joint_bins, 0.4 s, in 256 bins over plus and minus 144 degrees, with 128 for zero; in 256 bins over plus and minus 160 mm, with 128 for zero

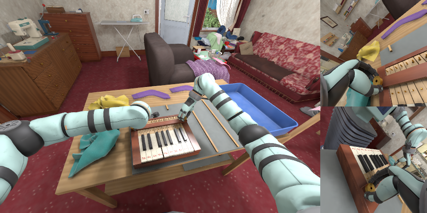R joints 57 43 -21 70 140 -134 -36, 534 -244 89, 0 0 -100, -41 91 0, 20, tips 13 22 104, 20 54 105, 6 55 105. L joints 85 29 -74 98 90 -127 156, 526 25 90, 0 0 -100, -88 -47 0, 20, tips 13 -22 105, 20 -55 105, 5 -55 105. Torso joints 201. Base. Head -12 33. Camera 175 -20 546, 70 -17 -69, -20 -98 4

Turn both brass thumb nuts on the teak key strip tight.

120 129 135 139 113 143 140 5 129 143 123 126 121 126 127 122 125 121 137 133 136 110 156 81 3 131 106 118 126 139 124 128 139 124 129 128 128 128 128 128
